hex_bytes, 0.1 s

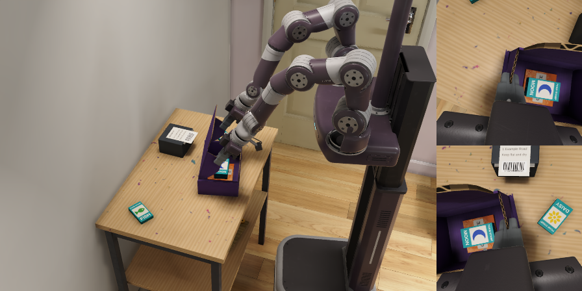R 11 1233 1572, -54 84 7, 14 1 99, 2. L -10 1230 1361, -55 84 4, 9 0 100, 2. Base. Camera 1403, -1 65 76, 100 1 0

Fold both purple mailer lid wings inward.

7948028128068EA828FEB7A18138177DF8EA7E2FEB800800800
